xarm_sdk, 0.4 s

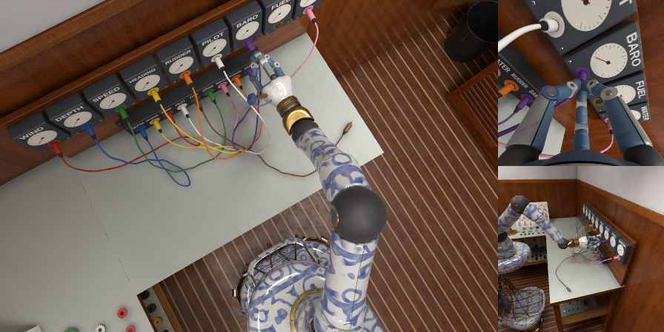R 734 -195 1075, 100 -1 -9, 4 -85 53, 0, tips 0 -7 148, 4 3 147, -7 5 148. Base. Camera 342 51 2018, 16 -9 -98, -50 -87 0
arm.set_servo_cartesian([734.3, -194.7, 1074.8, 99.8, -57.7, 81.3])
arm.set_gripper_position(0)
arm.move_thumb(0.0, -6.8, 148.0)
arm.move_index(3.7, 3.2, 147.2)
arm.move_middle(-7.0, 5.3, 147.8)
base.move(0.0, 0.0, 0.0)

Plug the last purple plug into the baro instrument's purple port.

arm.set_servo_cartesian([731.7, -194.0, 1075.3, 99.4, -57.7, 81.8])
arm.move_thumb(0.0, 1.2, 143.5)
arm.move_index(-3.3, -1.7, 142.3)
arm.move_middle(2.5, -1.6, 141.9)
base.move(0.4, 0.0, 0.0)
